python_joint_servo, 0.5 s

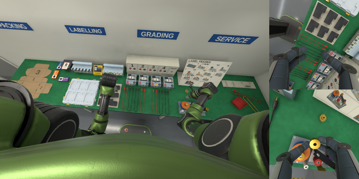R joints 38 14 74 18 -106 25, 482 -484 133, 26 -17 -95, 42 -87 27, 19, tips 0 -18 145, 12 19 146, -12 17 146. L joints -10 -11 132 -20 -85 -153, 423 199 310, 0 0 -100, 93 37 0, 38, tips 0 28 145, 12 -27 147, -12 -27 147. Torso joints 827. Base. Camera 94 4 1010, 42 4 -91, 10 -100 0
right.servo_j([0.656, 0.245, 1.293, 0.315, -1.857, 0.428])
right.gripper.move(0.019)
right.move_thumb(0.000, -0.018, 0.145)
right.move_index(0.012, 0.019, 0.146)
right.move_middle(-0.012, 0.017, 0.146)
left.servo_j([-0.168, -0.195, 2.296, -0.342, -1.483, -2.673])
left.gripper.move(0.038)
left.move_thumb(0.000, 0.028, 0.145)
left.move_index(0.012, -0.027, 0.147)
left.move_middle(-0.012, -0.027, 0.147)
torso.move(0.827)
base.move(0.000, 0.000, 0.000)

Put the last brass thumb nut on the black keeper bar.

right.servo_j([0.614, 0.282, 1.234, -0.328, -1.902, -0.483])
right.gripper.move(0.004)
right.move_thumb(0.000, -0.007, 0.141)
right.move_index(0.012, 0.009, 0.143)
right.move_middle(-0.012, 0.008, 0.143)
left.servo_j([-0.168, -0.194, 2.295, -0.342, -1.483, -2.673])
